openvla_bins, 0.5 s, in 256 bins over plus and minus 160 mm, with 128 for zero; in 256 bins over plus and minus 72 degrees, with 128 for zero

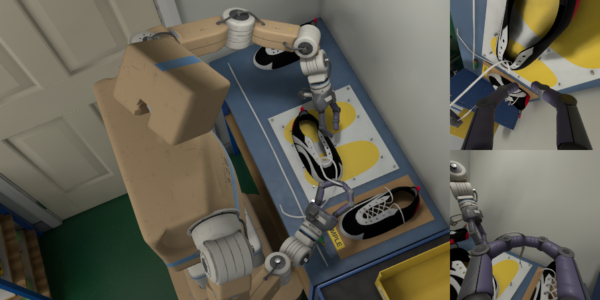R 332 91 1514, 60 -80 6, 74 52 -44, 0, tips 0 -7 131, 0 5 131. L 332 -63 1691, 33 80 50, 56 -59 58, 20, tips 0 18 146, 0 -18 146. Base. Camera 1660, -12 -41 -90

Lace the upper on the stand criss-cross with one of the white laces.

91 138 143 129 44 144 0 128 128 128 128 128 128 129 128 129 128 127 128 41 128 128 128 128 128 128 128 128 128
